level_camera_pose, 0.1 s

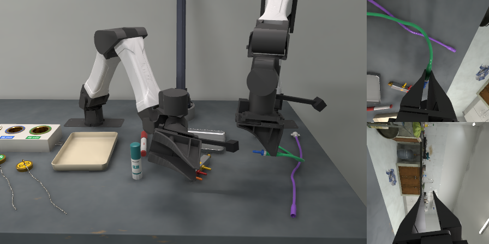R 21 352 536, -2 -1 -100, 25 -97 1, 24. L 207 372 653, -8 99 -13, -7 -13 -99, 11. Camera 477, 0 42 91, 100 0 0
R505588384498499400525403501024 L552593413492599487493487401011

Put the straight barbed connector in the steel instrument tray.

R500588380498501400526404499024 L552593413492599487493487401008
